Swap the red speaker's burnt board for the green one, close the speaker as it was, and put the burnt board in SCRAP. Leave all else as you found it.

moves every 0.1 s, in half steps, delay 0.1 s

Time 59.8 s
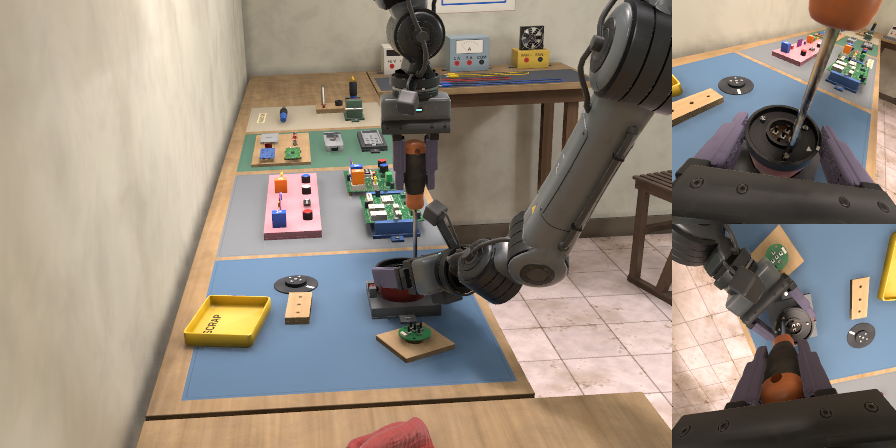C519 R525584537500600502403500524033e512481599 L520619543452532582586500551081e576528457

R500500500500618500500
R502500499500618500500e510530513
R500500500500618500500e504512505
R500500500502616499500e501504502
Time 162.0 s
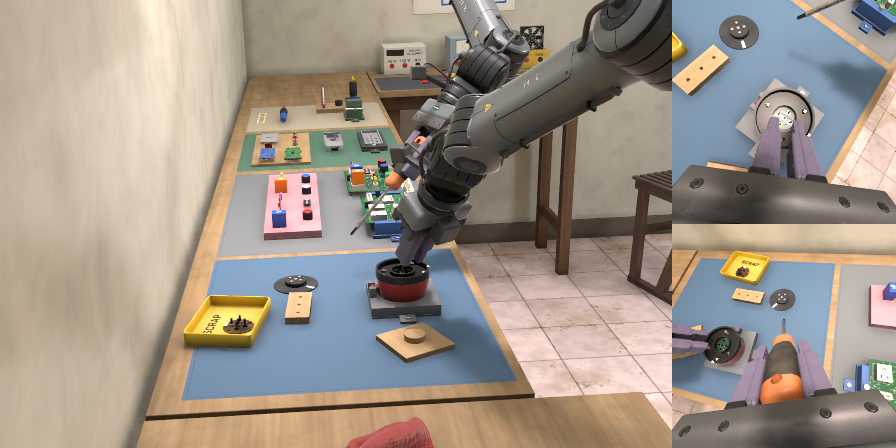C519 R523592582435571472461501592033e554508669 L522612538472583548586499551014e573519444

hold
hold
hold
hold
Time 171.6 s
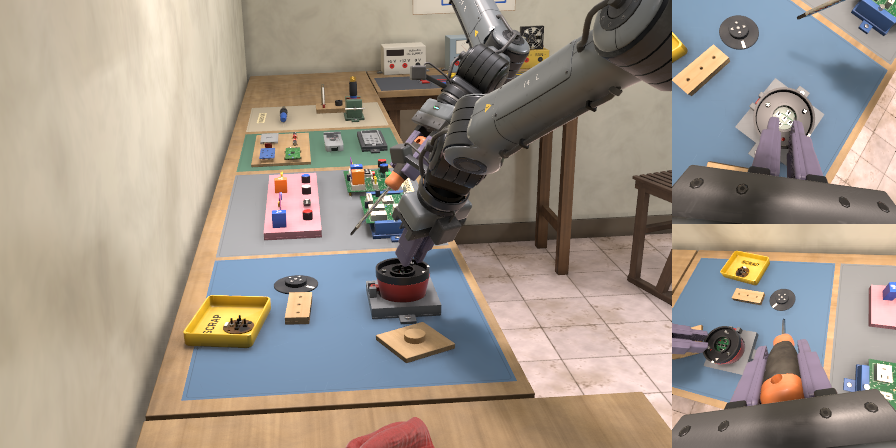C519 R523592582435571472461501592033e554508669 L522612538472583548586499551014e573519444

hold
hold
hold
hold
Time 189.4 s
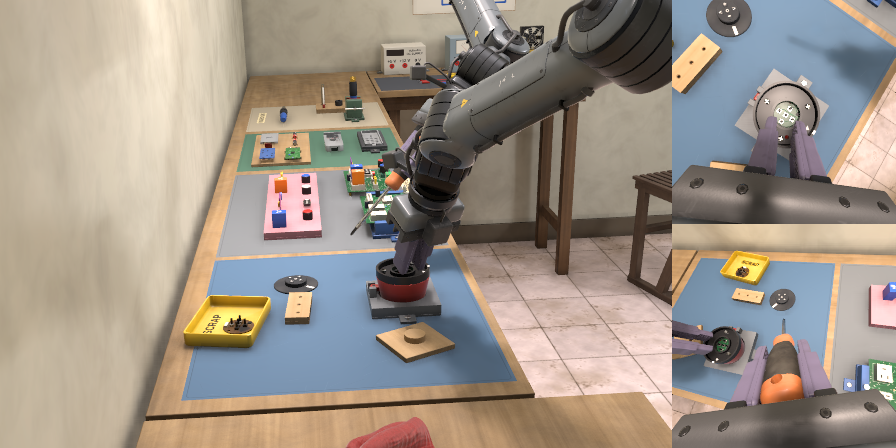C519 R523592582435571472461501592033e554508669 L522615538480589541589500545019e569520448

hold
hold
hold
hold
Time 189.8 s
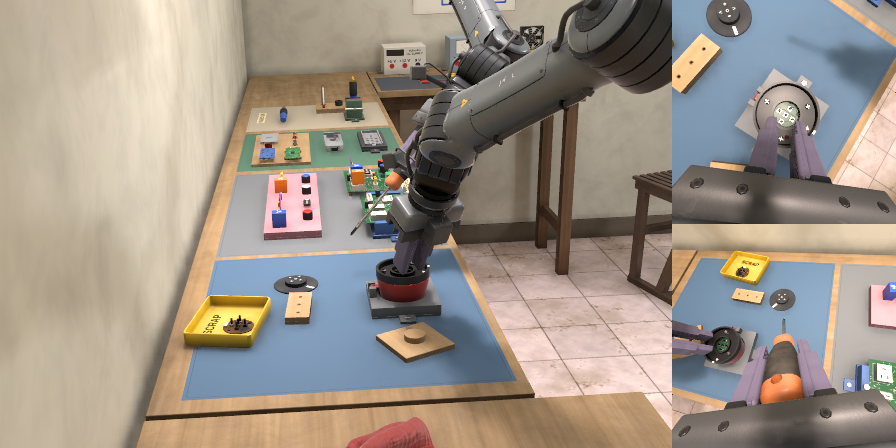C519 R523592582435571472461501592033e554508669 L522615538480589541589500545019e569520448

hold
hold
hold
hold
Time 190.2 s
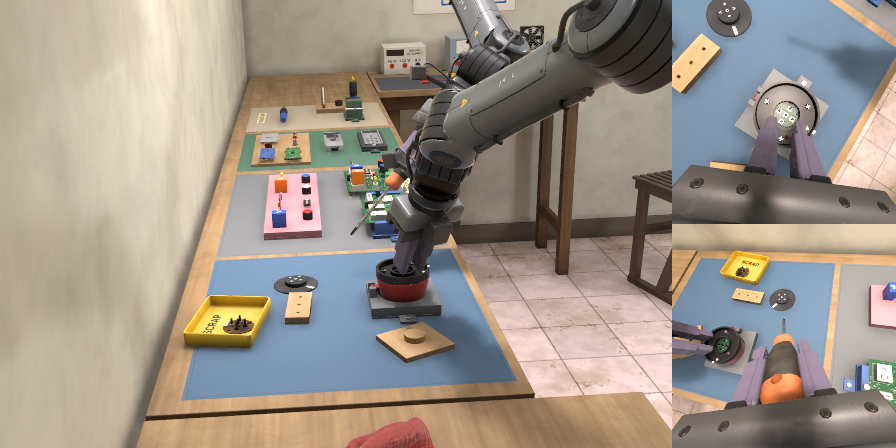C519 R523592582435571472461501592033e554508669 L522615538480589541589500545019e569520448

hold
hold
hold
hold
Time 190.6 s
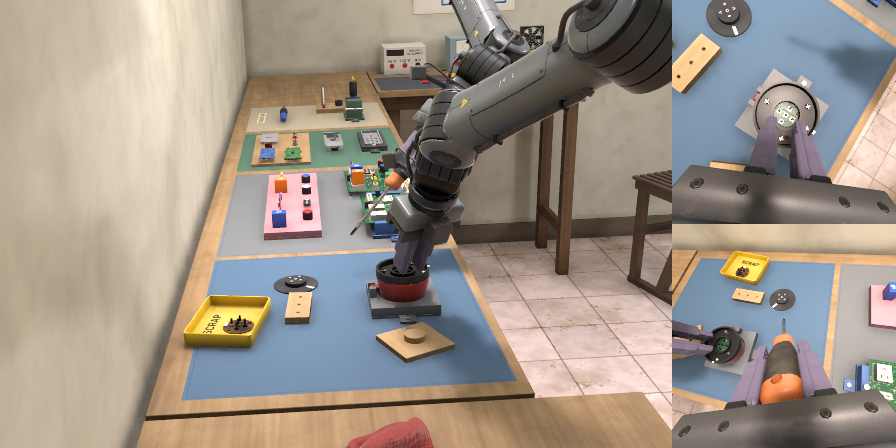C519 R523592582435571472461501592033e554508669 L522615538480589541589500545019e569520448

hold
hold
hold
hold
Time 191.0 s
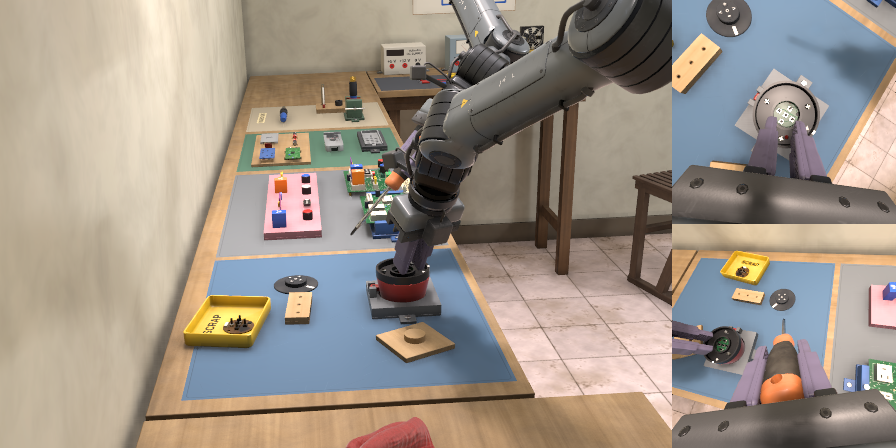C519 R523592582435571472461501592033e554508669 L522615538480589541589500545019e569520448

hold
hold
hold
hold
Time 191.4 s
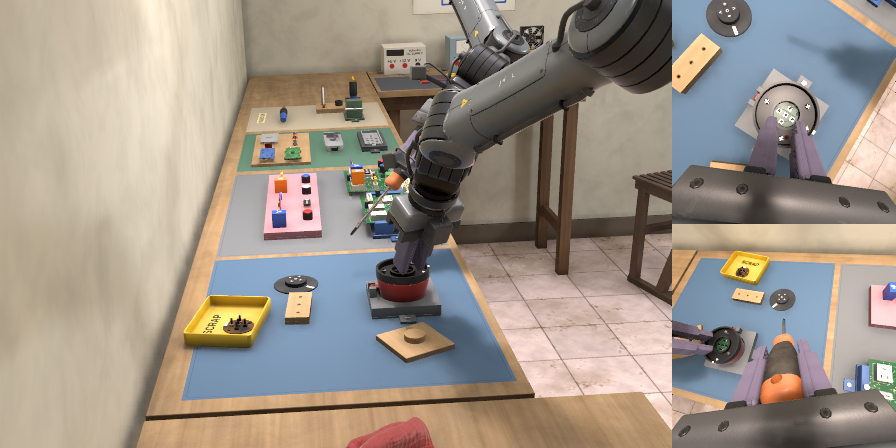C519 R523592582435571472461501592033e554508669 L522615538480589541589500545019e569520448

hold
hold
hold
hold
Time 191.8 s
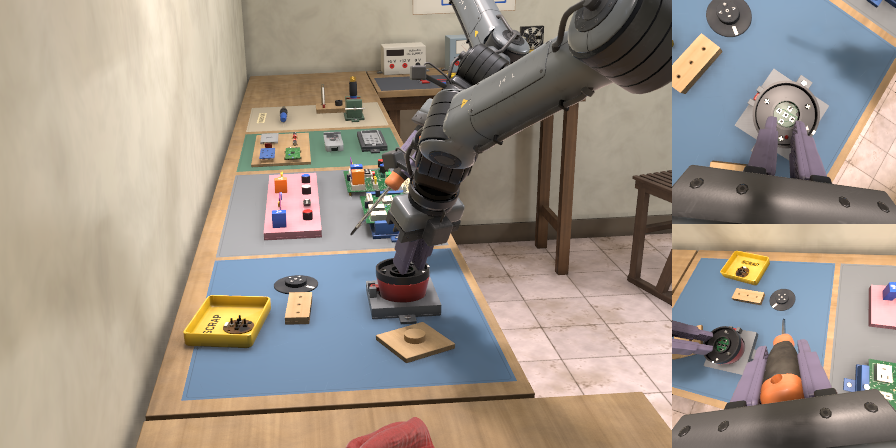C519 R523592582435571472461501592033e554508669 L522615538480589541589500545019e569520448

hold
hold
hold
hold
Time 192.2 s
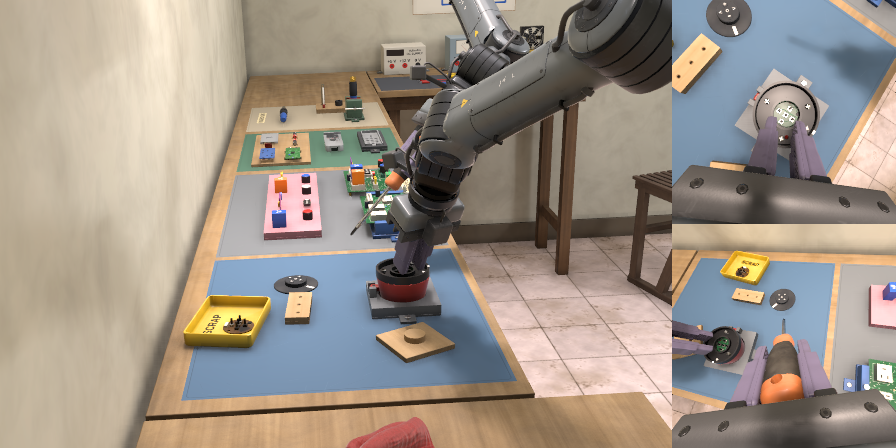C519 R523592582435571472461501592033e554508669 L522615538480589541589500545019e569520448

hold
hold
hold
hold
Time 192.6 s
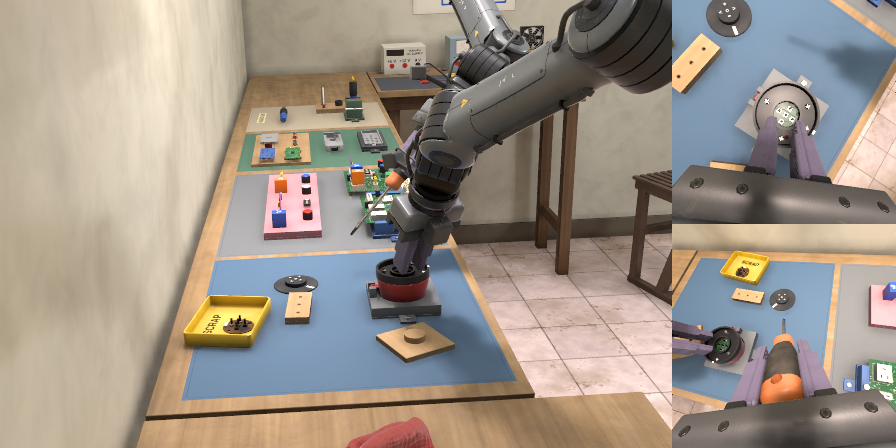C519 R523592582435571472461501592033e554508669 L522615538480589541589500545019e569520448

hold
hold
hold
hold
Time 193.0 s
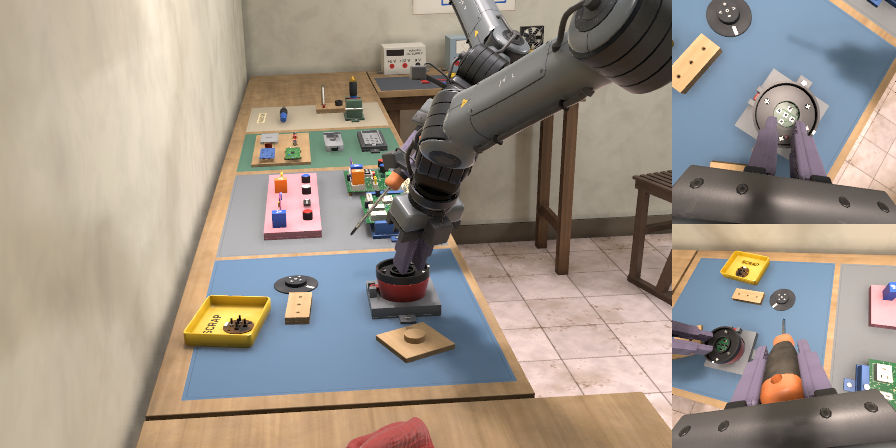C519 R523592582435571472461501592033e554508669 L522615538480589541589500545019e569520448

hold
hold
hold
hold
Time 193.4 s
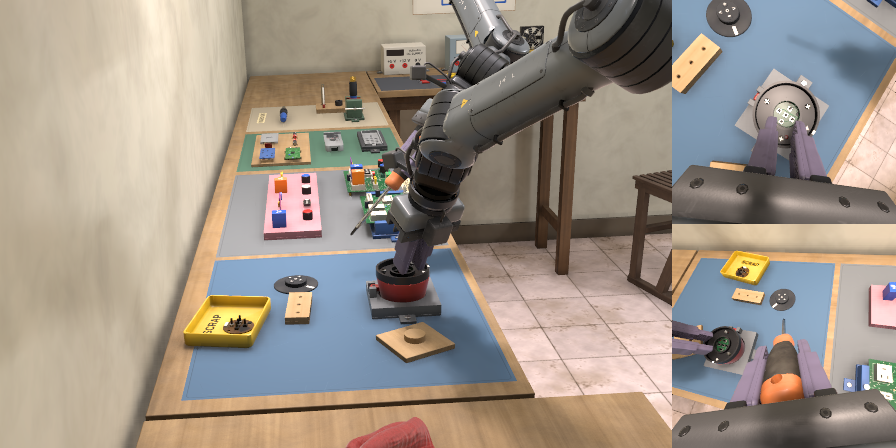C519 R523592582435571472461501592033e554508669 L522615538480589541589500545019e569520448

R491520504495496509500
R481544505490492519500
R476560509489490526500
R474566510488488529500
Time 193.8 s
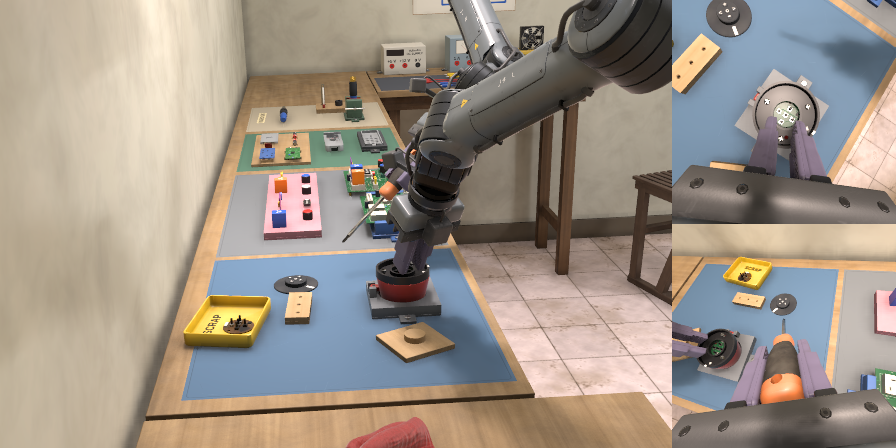C519 R519600583429561465457501590033e556512666 L522615538480589541589500545019e569520448

R478560509487488527500
R481548507489490521500
R491528504494496513500
hold
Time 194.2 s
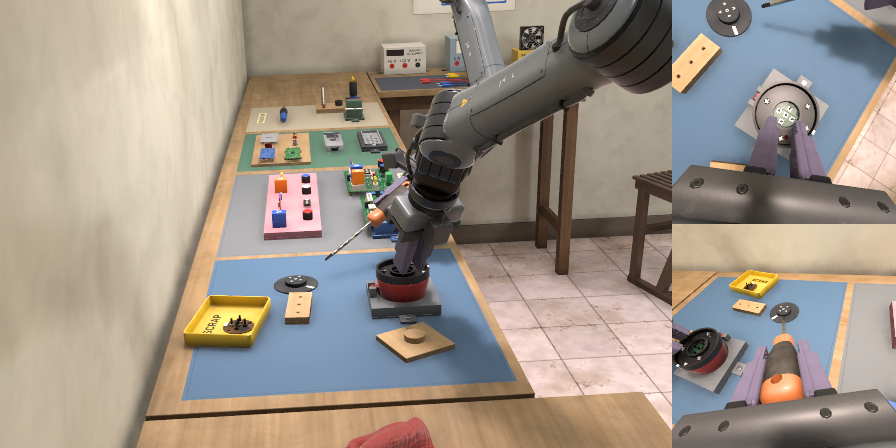C519 R515610584423545456450501587033e559520659 L522615538480589541589500545019e569520448

hold
hold
hold
hold
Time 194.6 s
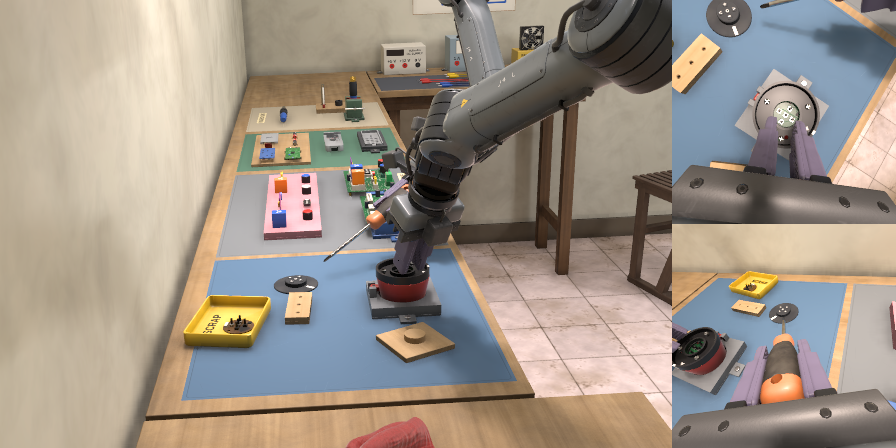C519 R515610585423546456451501587033e559520659 L522615538480589541589500545019e569520448

hold
hold
hold
hold
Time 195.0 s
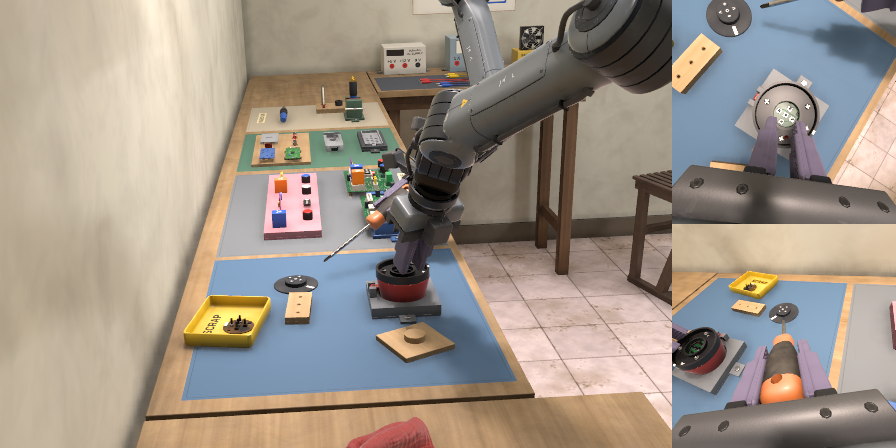C519 R515610585423546456451501587033e559520659 L522615538480589541589500545019e569520448

R498514501500500500508
R498528501
R500532500501500502500
R501530502e504516477
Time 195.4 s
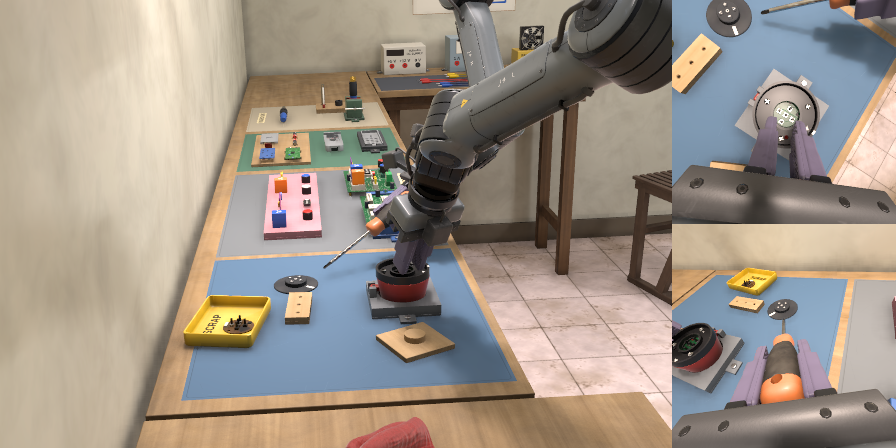C519 R515615585423545456451500587033e561522656 L522615538480589541589500545019e569520448

R504530505
R506530504
R510532505
R510530503
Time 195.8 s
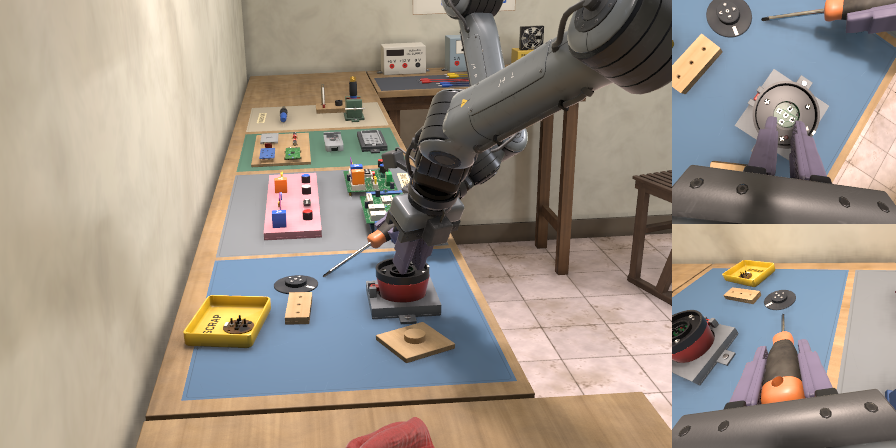C519 R516622585422545456451500587034e563526651 L522615538480589541589500545019e569520448

R509530505
R508530503
R508528503
R505522502
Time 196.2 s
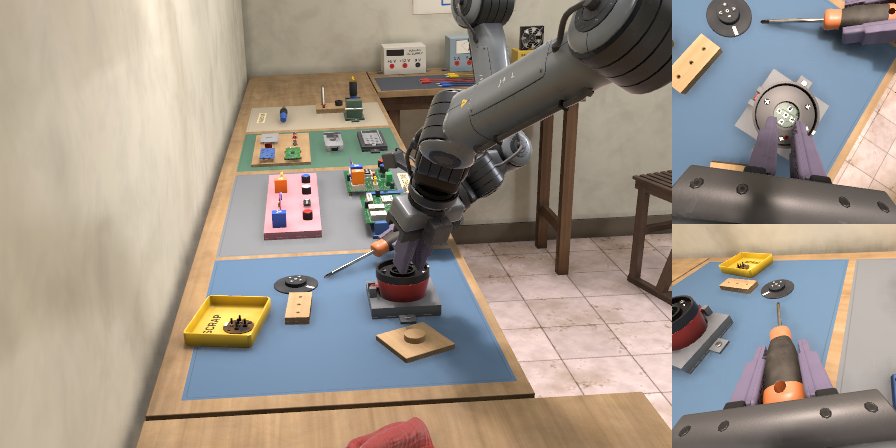C519 R518628586422544456451500587034e567530647 L522615538480589541589500545019e569520448

R503512501
hold
hold
R500502500
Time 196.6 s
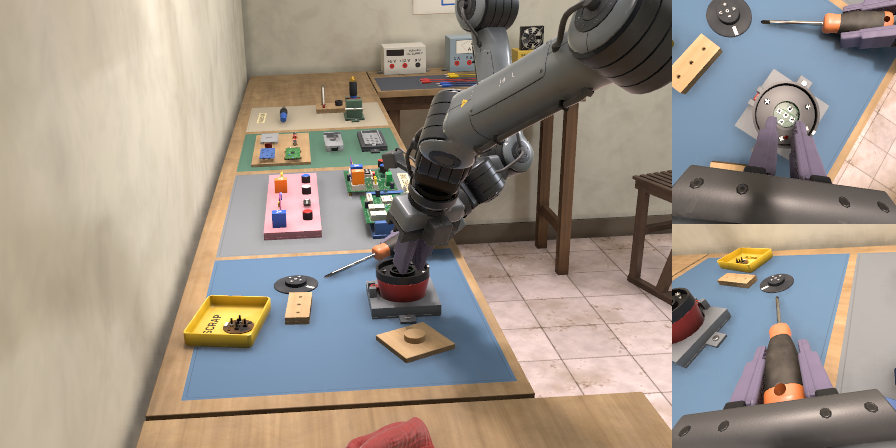C519 R518629587422545456451500587034e568530646 L522615538480589541589500545019e569520448

hold
hold
hold
hold
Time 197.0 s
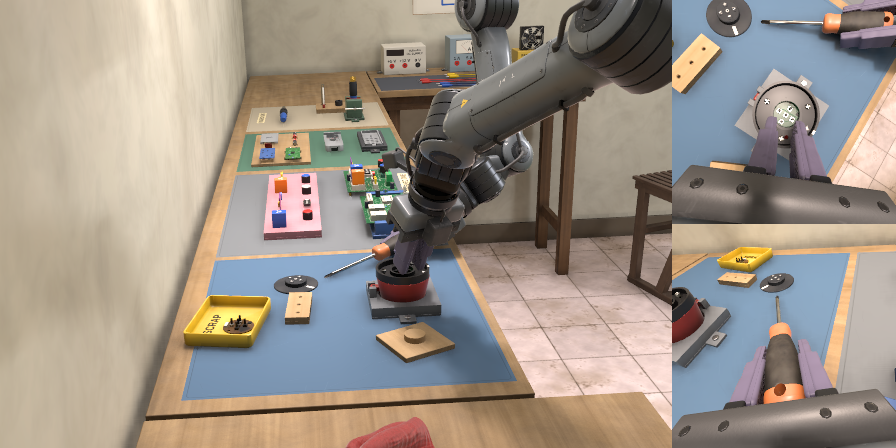C519 R518629586422545456451500587034e568530646 L522615538480589541589500545019e569520448

hold
R500500500501500497510
R500500500501500497506
hold
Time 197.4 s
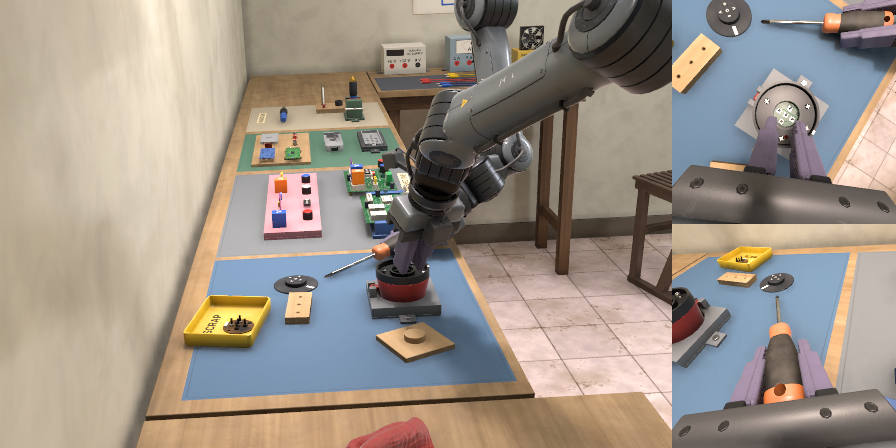C519 R518629586422545456451500587034e567530646 L522615538480589541589500545019e569520448

hold
hold
R500486500
R500464500
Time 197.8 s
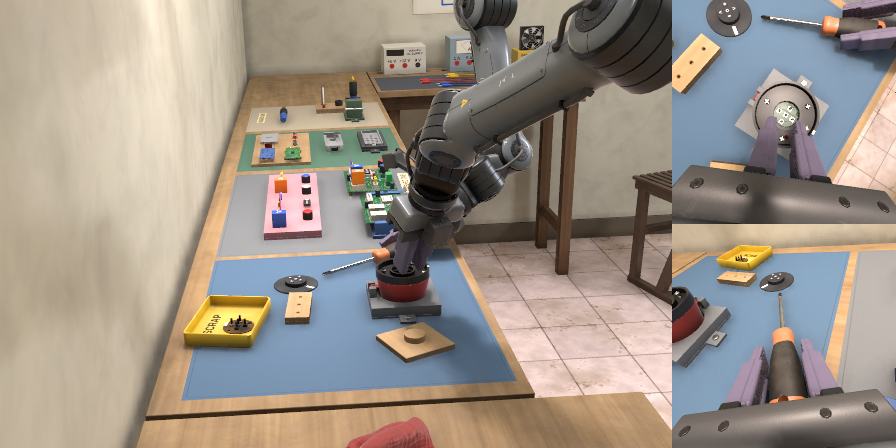C519 R518628586423546456451500587040e567529647 L522615538480589541589500545019e569520448

R499442498500494500500
R498430490498486501500
R494442474498472501500
R494468457496454501500e461464526
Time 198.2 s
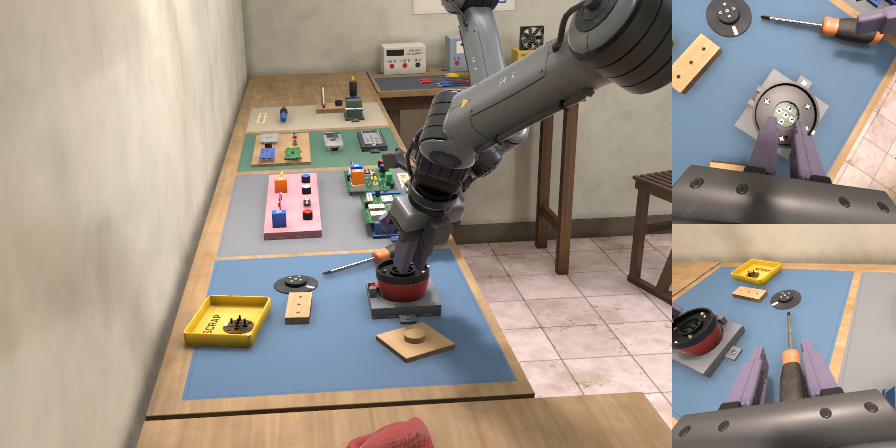C519 R518614582430545444438501578040e559521658 L522615538480589541589500545019e569520448

R495486461496460501500
R500498483498480501500
hold
hold
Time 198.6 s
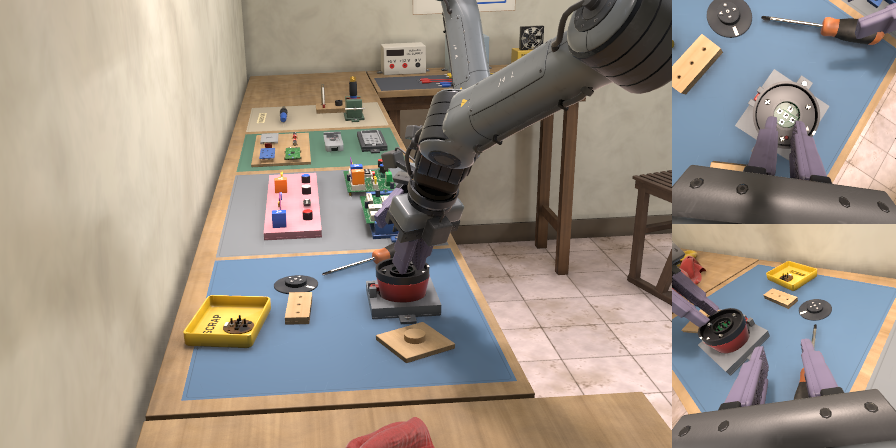C519 R518613579439544434427501569040e555517659 L522615538480589541589500545019e569520448

hold
hold
hold
R499500498
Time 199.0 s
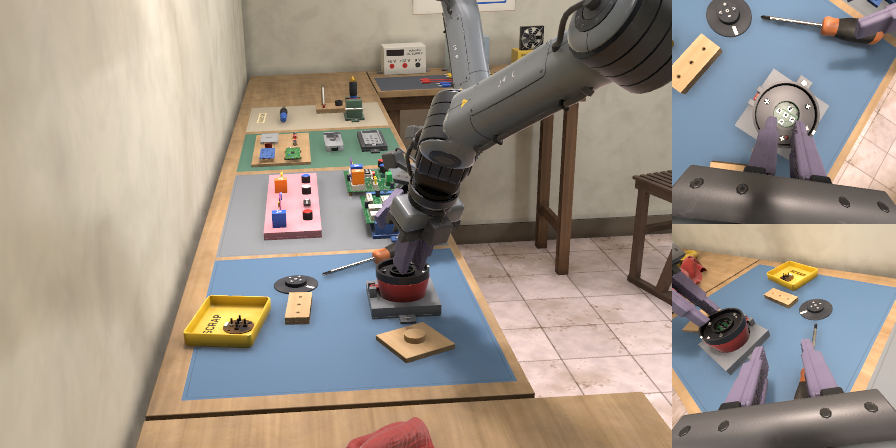C519 R518613579439544434427501569040e555517659 L522615538480589541589500545019e569520448

hold
R499500498
hold
hold
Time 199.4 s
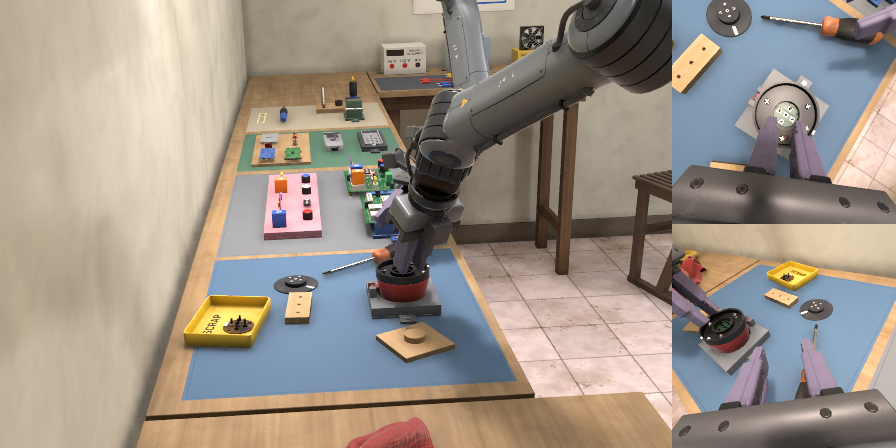C519 R517613578439544434427501569040e555518659 L522615538480589541589500545019e569520448

hold
hold
hold
R498500479498476501540e486492501
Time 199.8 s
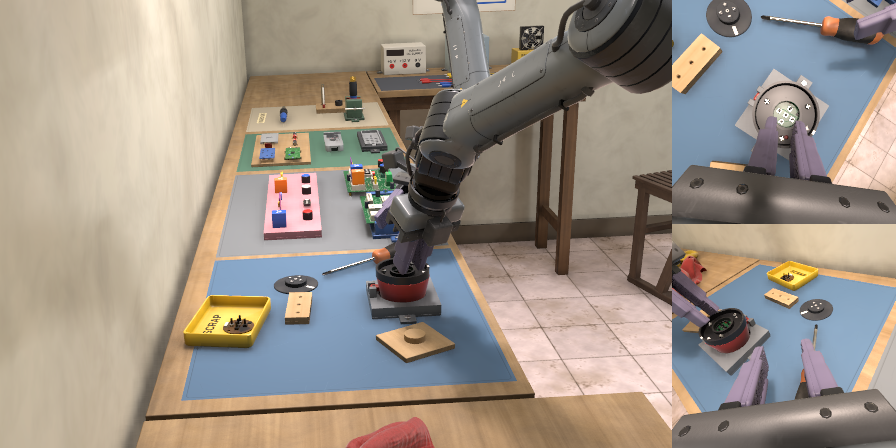C519 R517613578439544434427501569040e555518659 L522615538480589541589500545019e569520448

R496498457496452501540e469484497
R492496452497444503540e456482487
R496496452496442501540e458484480
R501498452496442501540e456488470
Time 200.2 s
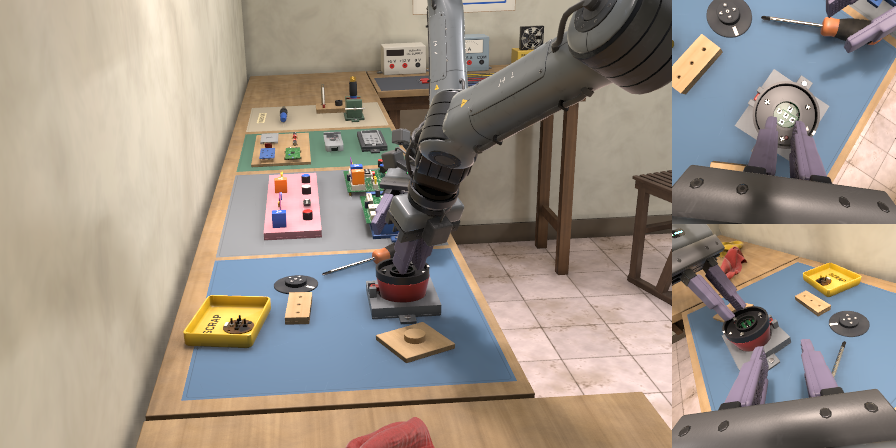C519 R517613568468541415407501536048e548514656 L522615538480589541589500545019e569520448

R500498455496442501540
R500498455496442501532
R498496458498444501500
R499498464498452501500
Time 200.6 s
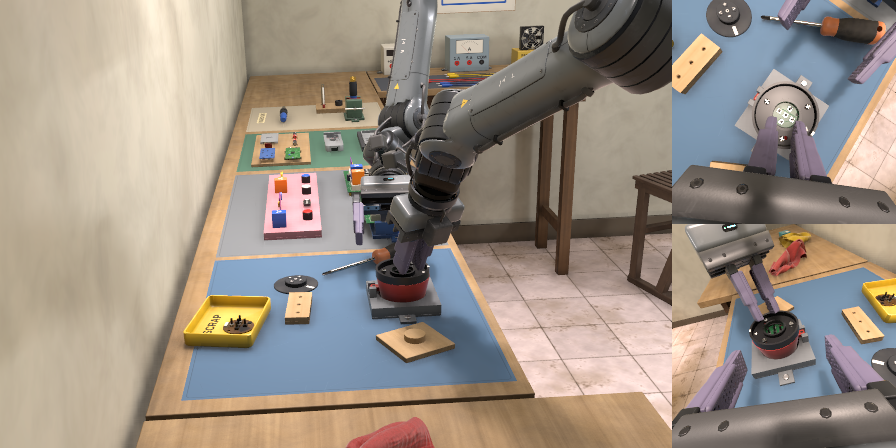C519 R517612559506538408400501493094e537513644 L522615538480589541589500545019e569520448

R498498473498462501500
R500500485500478500500
R500500496500492500500
hold
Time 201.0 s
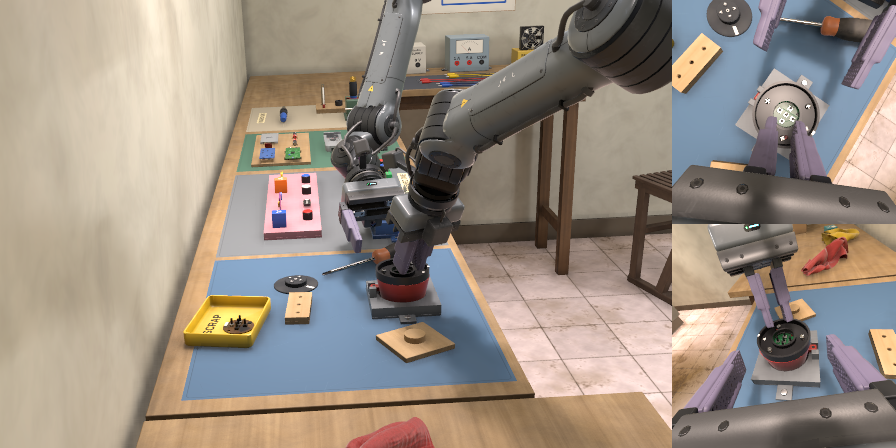C519 R517612555523538410403500475094e534513636 L522615538480589541589500545019e569520448

R502500499
hold
hold
hold
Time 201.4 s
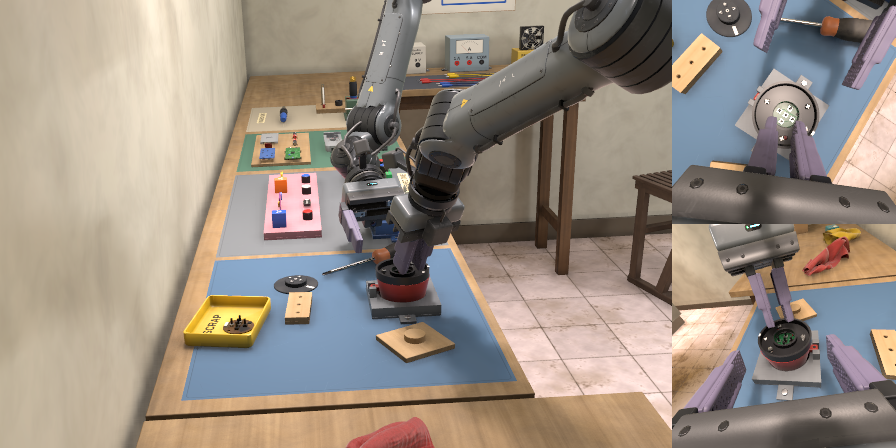C519 R517612555523538410403500475094e534513636 L522615538480589541589500545019e569520448

hold
hold
hold
hold
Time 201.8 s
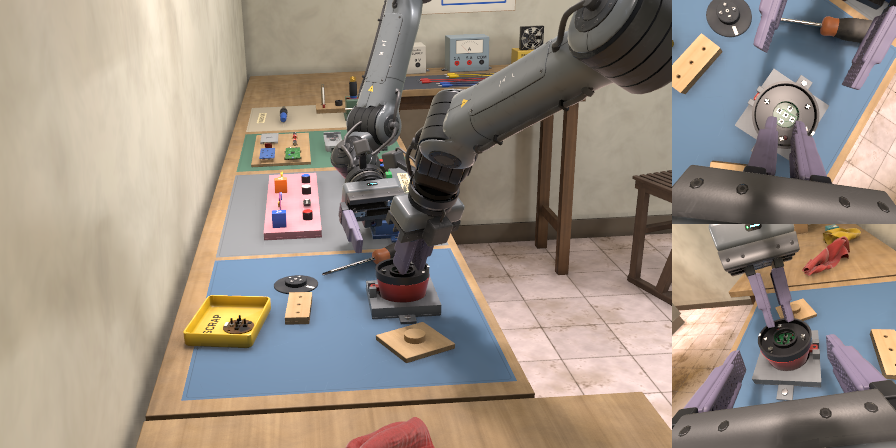C519 R517612555523538410403500475094e534513636 L522615538480589541589500545019e569520448

hold
hold
hold
hold
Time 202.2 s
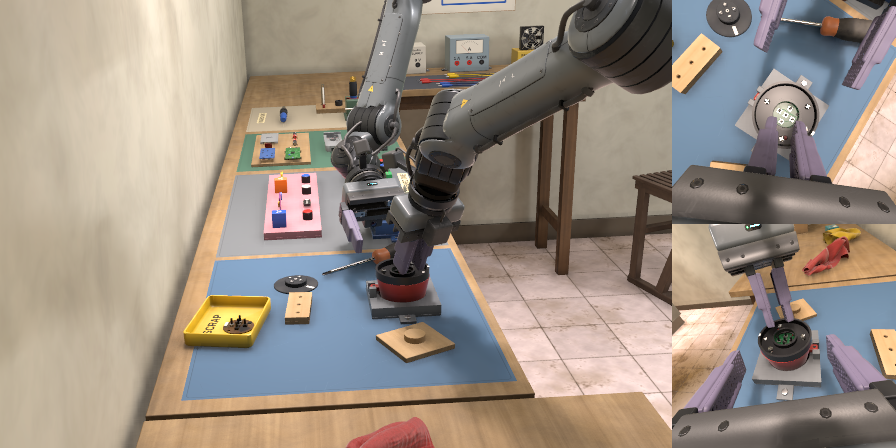C519 R517612555523538410403500475094e534513636 L522615538480589541589500545019e569520448

hold
hold
R504508483
R508516467
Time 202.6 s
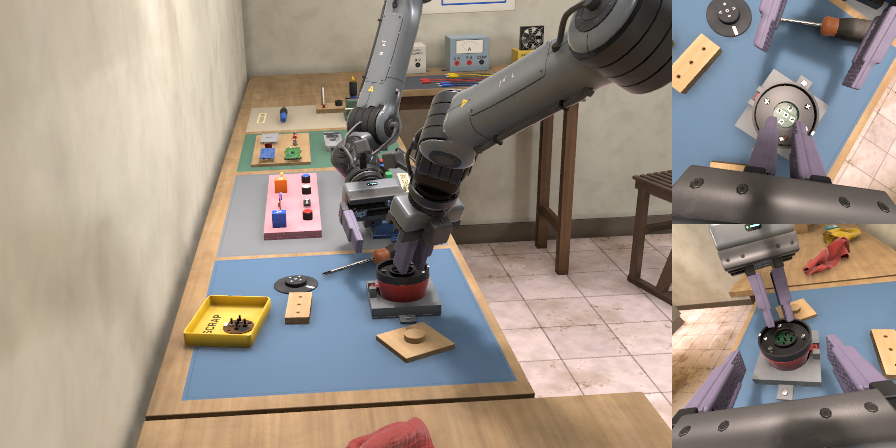C519 R517613554523538410403500475094e534514635 L522615538480589541589500545019e569520448

R510520453
R509518451
R509516458
R508512465
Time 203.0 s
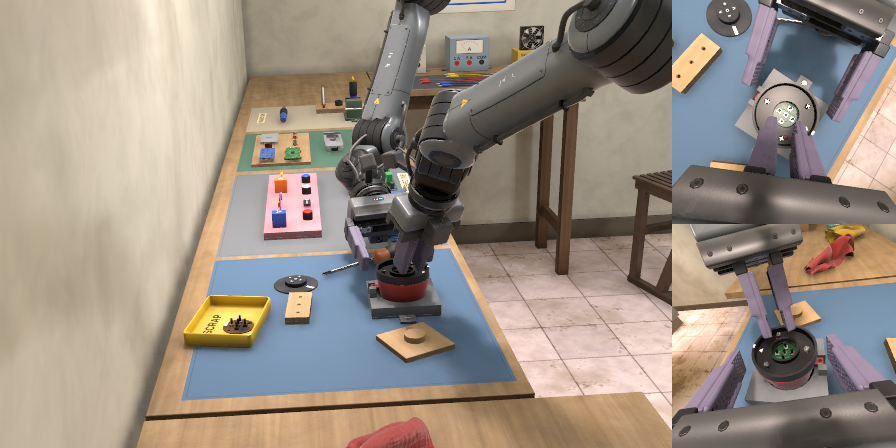C519 R520617543523537410403500475094e537519627 L522615538480589541589500545019e569520448

R507508474
R503504481
R501502491
hold
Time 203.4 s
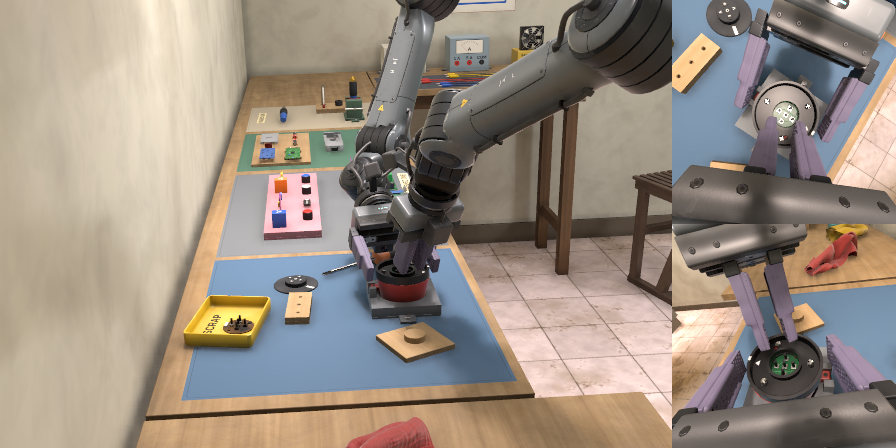C519 R521618540523538410403500475094e538520623 L522615538480589541589500545019e569520448

hold
hold
hold
hold
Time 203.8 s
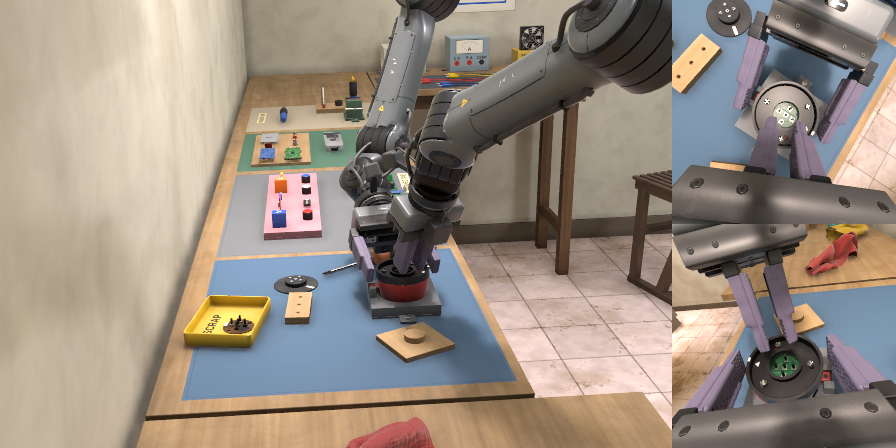C519 R521618540523538410403500475094e538520623 L522615538480589541589500545019e569520448

hold
hold
hold
hold
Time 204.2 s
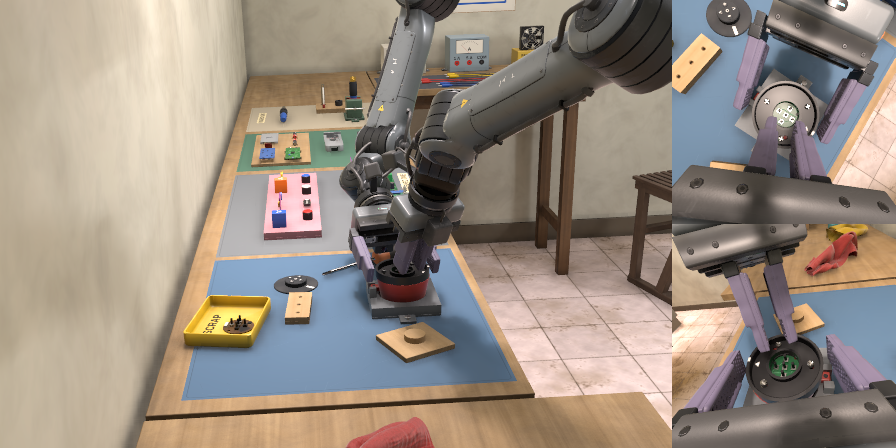C519 R521618540523538410403500475094e538520623 L522615538480589541589500545019e569520448

hold
R501500502500500500478
hold
R500500500
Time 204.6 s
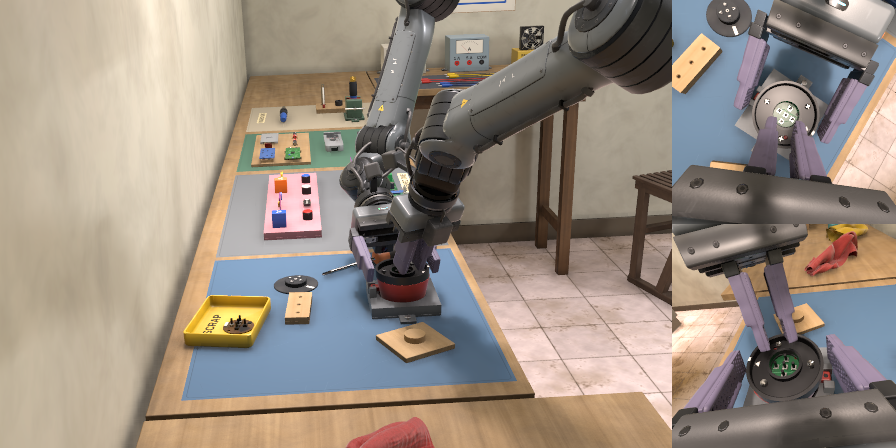C519 R521618540523538410403500475092e538520623 L522615538480589541589500545019e569520448

hold
hold
hold
hold
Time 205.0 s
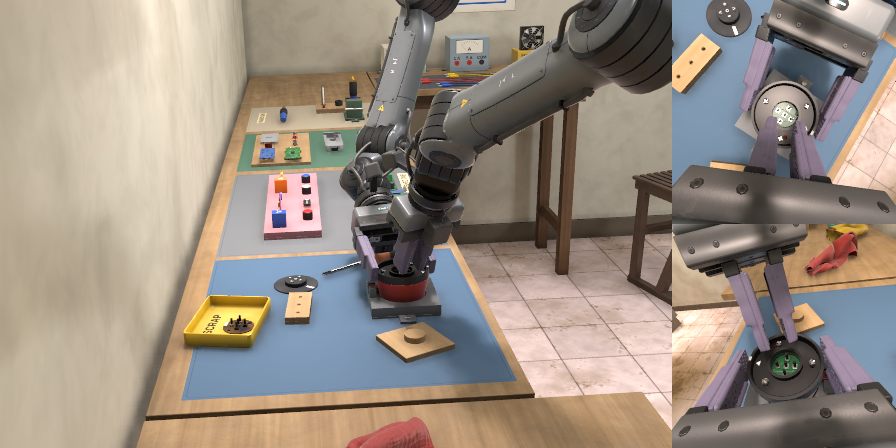C519 R521618540523538410403500475081e538520623 L522615538480589541589500545019e569520448

hold
L500502500500502500493
L499504498
R502502499 L499504498501502502500
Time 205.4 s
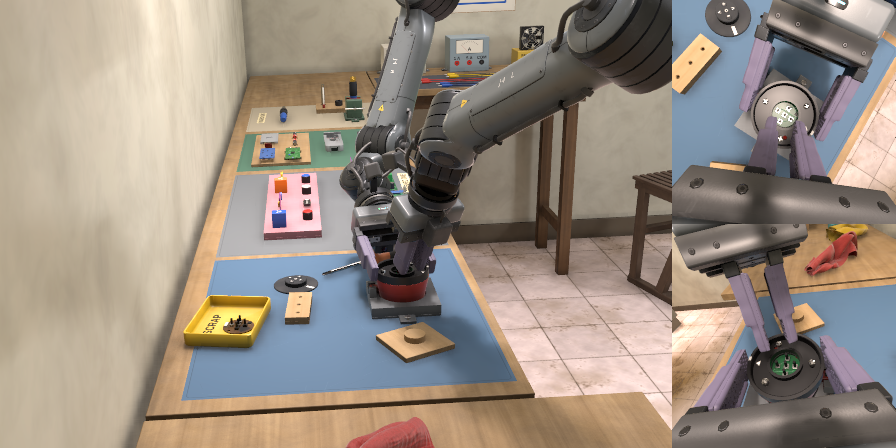C519 R521618540523538410403500475081e538520623 L522616538480589541590500544019e569520448

L499504498503502501500
R500504500 L501506497503504501500
L499506498
L500506500
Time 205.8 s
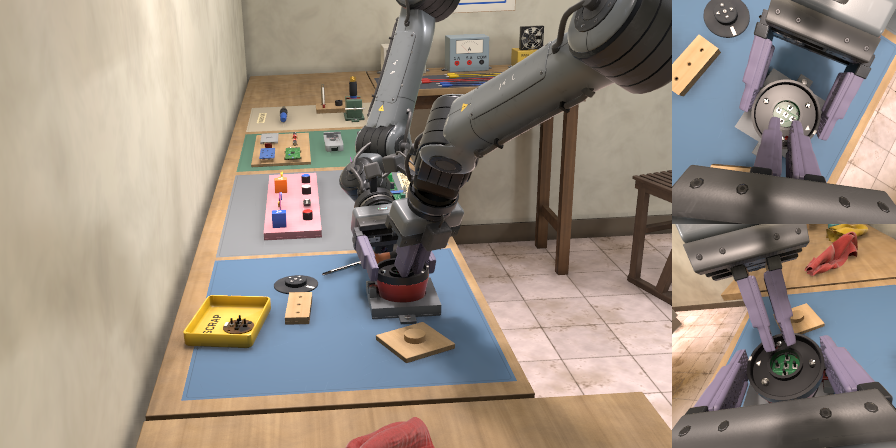C519 R521618540523537410403500475081e538521623 L522617538480588543591500542012e569520448

L500504500
L502504499
L502504499
L500504500
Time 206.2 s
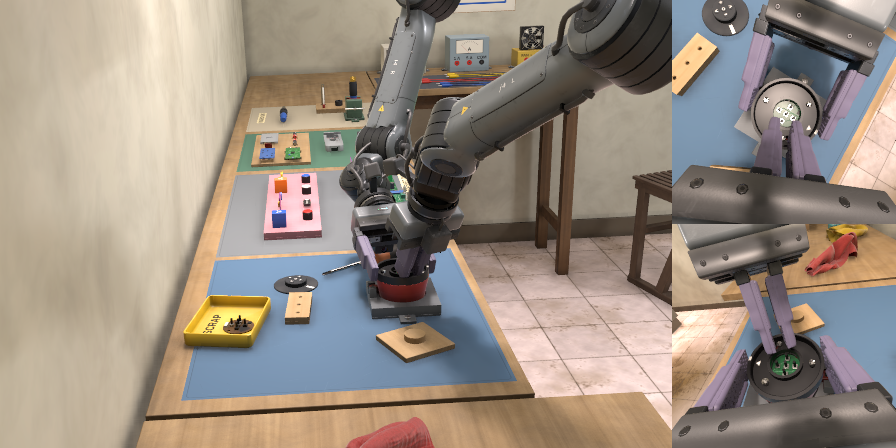C519 R521618540523537410403500475081e538521623 L522618538480588543591500542012e569521449

L500504500
hold
hold
L499502498500500500488
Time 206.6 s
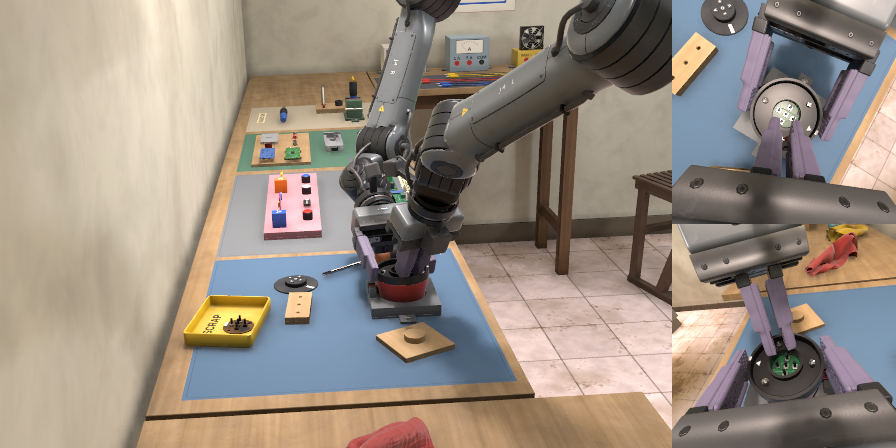C519 R521618540523537410403500475081e538521623 L522618538480588543591500542012e569521449

hold
hold
hold
hold
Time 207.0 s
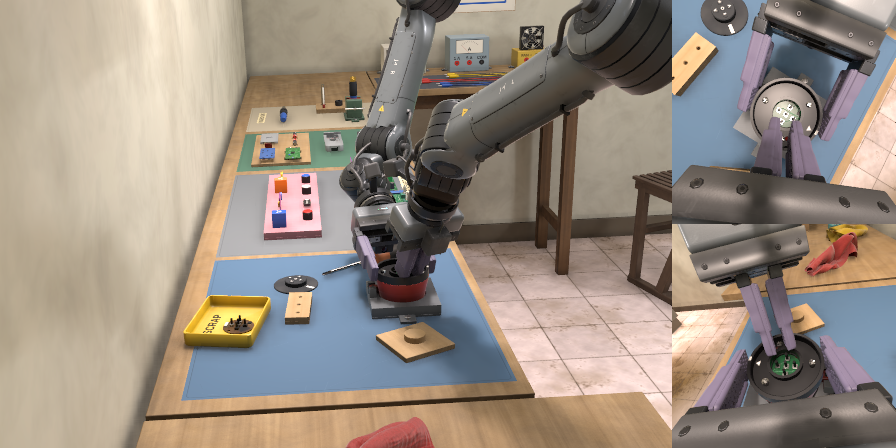C519 R521618540523537410403500475081e539521623 L522618538480588543591500542007e569521449

R502504499
hold
L506506493
hold
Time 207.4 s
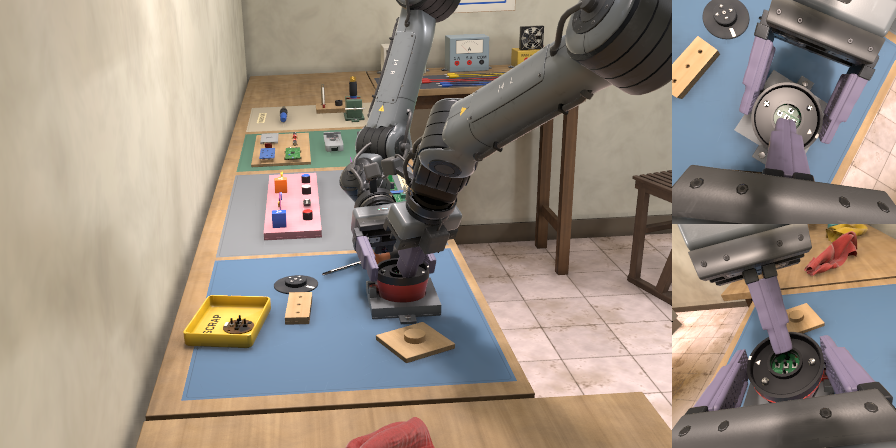C519 R521618540523537410403501475081e539521623 L521617538480588543591500542000e569521449

hold
L504498494
L502492495
R501502497 L502486495
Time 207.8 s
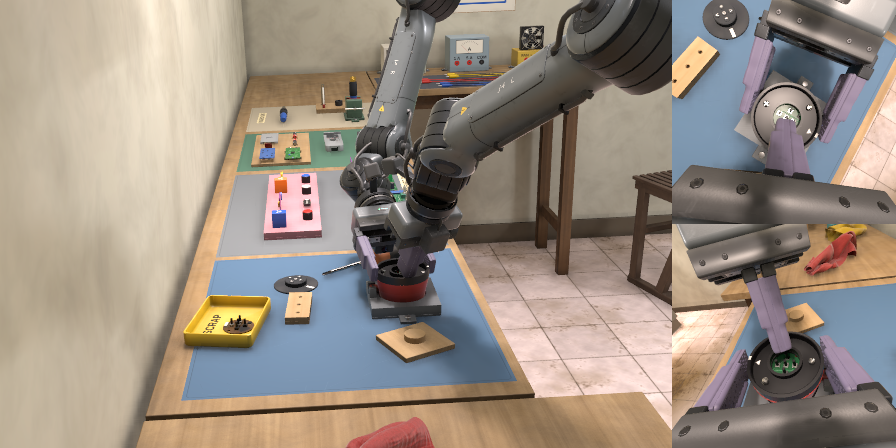C519 R521618540523537410403501476081e538521623 L522617538480588543591500542000e569520448

L501484497
L501490497
L501498497
hold
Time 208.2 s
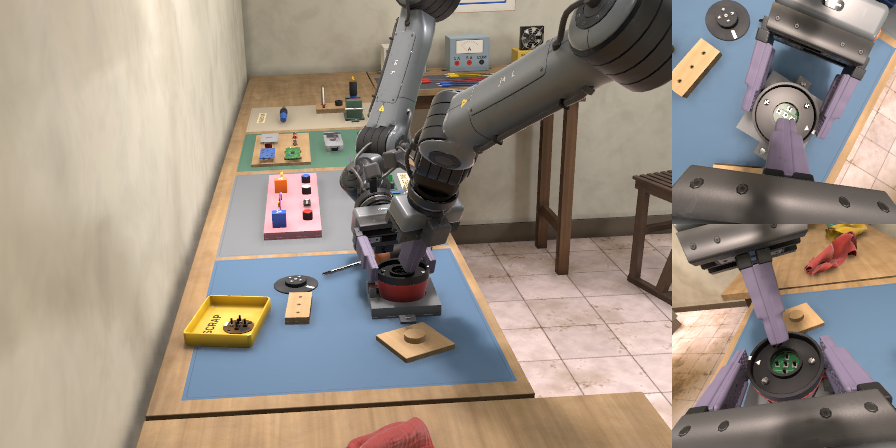C519 R521618540523538410403501476081e538521623 L522615538480588543591500542000e569519447

hold
L500500500500500500519
hold
hold
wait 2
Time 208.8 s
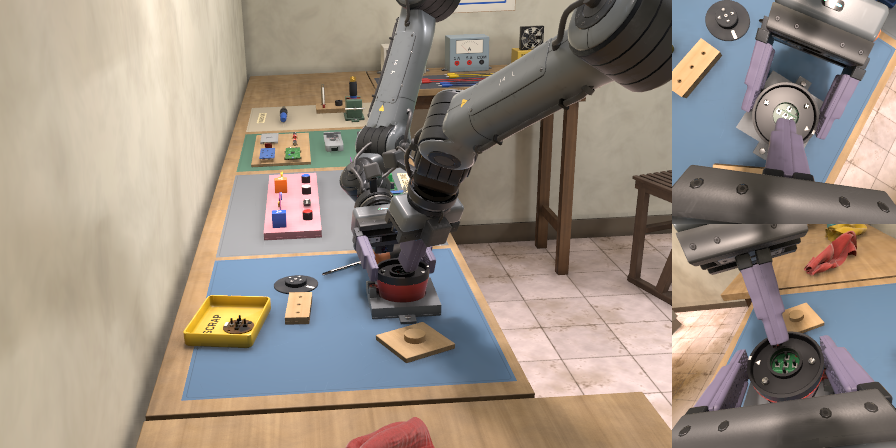C519 R521618540523538410403501476081e538521623 L522615538480588543591500542017e569520447

hold
hold
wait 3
L501504497497502499495
R501504497 L501506497495502498500
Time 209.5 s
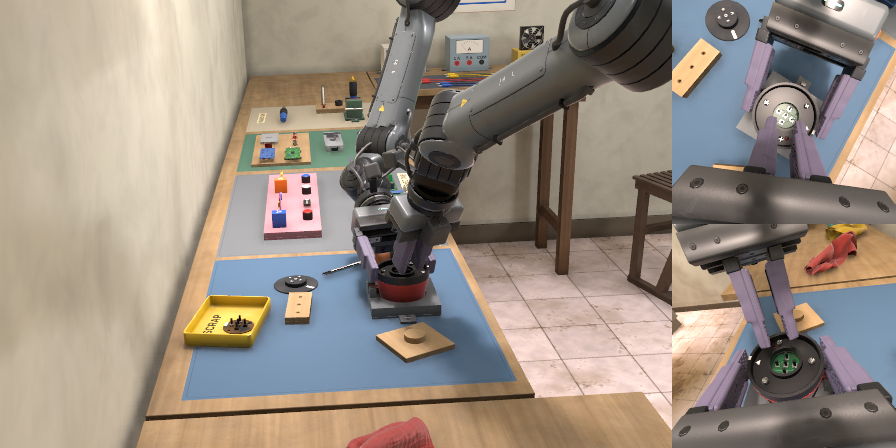C519 R521618540523538410403501476081e538521623 L522615538480589542591500542019e568520447

L499506498494502496500
R501506497 L500506500494502496500
L500504500495502498500
R501508497 L501504497495502498500
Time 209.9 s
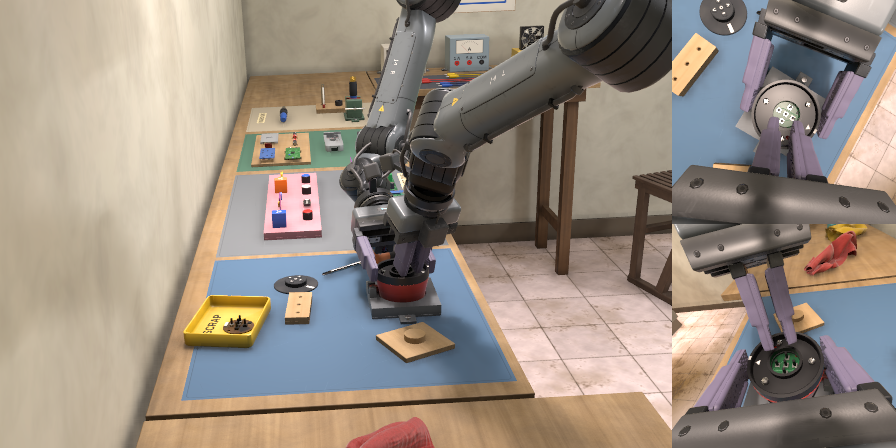C519 R521618540523537410403501475081e539521623 L522616538483591539591500540014e566520450

L500504496497502499500
hold
hold
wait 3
L501500497
